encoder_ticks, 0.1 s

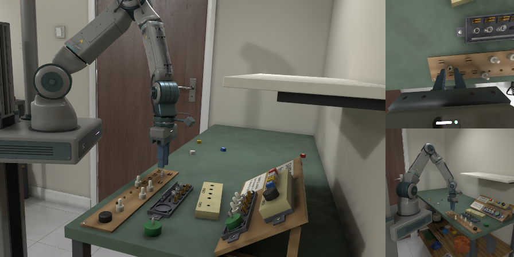R joints -16 40 -41 127 52 32 -43, 437 -121 853, 0 0 -100, -37 -93 0, 20. Torso joints 536. Base. Camera 451 -1056 1164, 8 98 -20, 100 -7 6
1861,2500,1584,3490,2638,2410,1564,20,536,0,0,2048

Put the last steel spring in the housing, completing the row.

1890,2521,1622,3489,2670,2384,1536,20,536,0,0,2048
